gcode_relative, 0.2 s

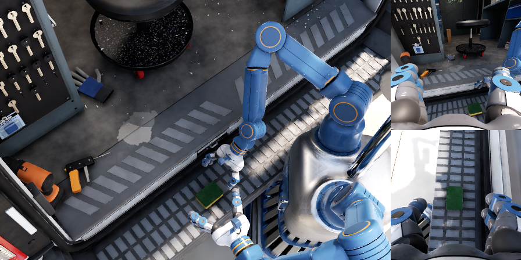R 422 -5 684, 43 43 -80, 71 -71 0, 94, tips 0 -59 116, 16 57 118, -15 57 117. L 436 219 975, 59 -80 -7, -80 -60 -1, 115, tips 0 72 116, 15 -71 117, -15 -71 117. Camera 476 637 2252, 3 -46 -89, -100 -9 2

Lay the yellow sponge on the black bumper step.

M2
